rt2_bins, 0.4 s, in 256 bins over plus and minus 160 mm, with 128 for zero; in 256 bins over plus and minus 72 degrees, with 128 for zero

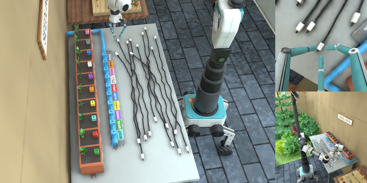R 636 -267 840, 0 0 -100, 96 29 0, 27, tips 0 -20 200, 17 10 200, -17 10 200. Base. Camera 507 1366 2294, 0 -62 -78, -100 1 0

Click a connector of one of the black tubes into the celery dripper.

0 127 129 112 128 128 128 216 128 128 128 128 128 128 128 128 128 128 128 128
